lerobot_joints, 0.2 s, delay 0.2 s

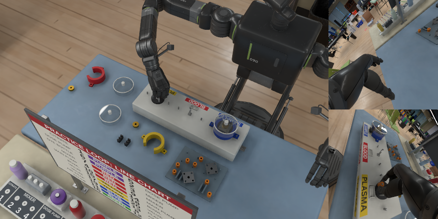R joints 95 92 -88 122 110 -56 -38, 381 -323 87, 0 0 -100, 49 87 0, 3, tips 16 34 125, 16 59 126, 6 45 65, -10 42 57, -22 41 52. L joints 84 82 -56 130 73 -79 47, 438 327 180, 0 0 -100, -100 0 0, 96, tips 15 12 123, 21 -106 124, 4 -106 125, -13 -107 122, -28 -104 102. Torso joints 167. Base. Camera 1130 148 1200, -50 -31 -81, -53 85 0
{"right_j1.pos": 95.0, "right_j2.pos": 92.2, "right_j3.pos": -88.1, "right_j4.pos": 121.5, "right_j5.pos": 110.1, "right_j6.pos": -56.0, "right_j7.pos": -38.3, "right_grip.pos": 3, "right_thumb_x.pos": 15.8, "right_thumb_y.pos": 33.9, "right_thumb_z.pos": 124.8, "right_index_x.pos": 15.6, "right_index_y.pos": 59.2, "right_index_z.pos": 126.0, "right_middle_x.pos": 6.5, "right_middle_y.pos": 45.0, "right_middle_z.pos": 64.8, "right_ring_x.pos": -10.4, "right_ring_y.pos": 42.0, "right_ring_z.pos": 57.3, "right_little_x.pos": -21.6, "right_little_y.pos": 41.0, "right_little_z.pos": 52.1, "left_j1.pos": 84.2, "left_j2.pos": 82.3, "left_j3.pos": -56.1, "left_j4.pos": 129.8, "left_j5.pos": 72.6, "left_j6.pos": -79.4, "left_j7.pos": 47.1, "left_grip.pos": 100, "left_thumb_x.pos": 15.1, "left_thumb_y.pos": 12.0, "left_thumb_z.pos": 123.1, "left_index_x.pos": 21.1, "left_index_y.pos": -105.7, "left_index_z.pos": 124.2, "left_middle_x.pos": 4.0, "left_middle_y.pos": -106.2, "left_middle_z.pos": 125.3, "left_ring_x.pos": -12.5, "left_ring_y.pos": -106.9, "left_ring_z.pos": 121.5, "left_little_x.pos": -28.1, "left_little_y.pos": -104.4, "left_little_z.pos": 102.2, "t1.pos": 167.3, "forward.pos": 0.0, "left.pos": 0.0, "turn_left.pos": 0.0}

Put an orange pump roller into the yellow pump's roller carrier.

{"right_j1.pos": 94.6, "right_j2.pos": 92.1, "right_j3.pos": -88.3, "right_j4.pos": 121.5, "right_j5.pos": 110.0, "right_j6.pos": -55.6, "right_j7.pos": -38.4, "right_grip.pos": 6, "right_thumb_x.pos": 16.1, "right_thumb_y.pos": 32.1, "right_thumb_z.pos": 125.0, "right_index_x.pos": 15.7, "right_index_y.pos": 61.5, "right_index_z.pos": 126.2, "right_middle_x.pos": 6.4, "right_middle_y.pos": 45.0, "right_middle_z.pos": 64.7, "right_ring_x.pos": -10.6, "right_ring_y.pos": 42.2, "right_ring_z.pos": 57.0, "right_little_x.pos": -20.8, "right_little_y.pos": 40.1, "right_little_z.pos": 52.6, "left_j1.pos": 84.2, "left_j2.pos": 82.3, "left_j3.pos": -56.1, "left_j4.pos": 129.8, "left_j5.pos": 72.6, "left_j6.pos": -79.4, "left_j7.pos": 47.1, "left_grip.pos": 100, "left_thumb_x.pos": 15.1, "left_thumb_y.pos": 12.0, "left_thumb_z.pos": 123.1, "left_index_x.pos": 21.1, "left_index_y.pos": -105.7, "left_index_z.pos": 124.2, "left_middle_x.pos": 4.0, "left_middle_y.pos": -106.2, "left_middle_z.pos": 125.3, "left_ring_x.pos": -12.5, "left_ring_y.pos": -106.9, "left_ring_z.pos": 121.5, "left_little_x.pos": -28.1, "left_little_y.pos": -104.4, "left_little_z.pos": 102.2, "t1.pos": 167.3, "forward.pos": 0.0, "left.pos": 0.0, "turn_left.pos": 0.0}
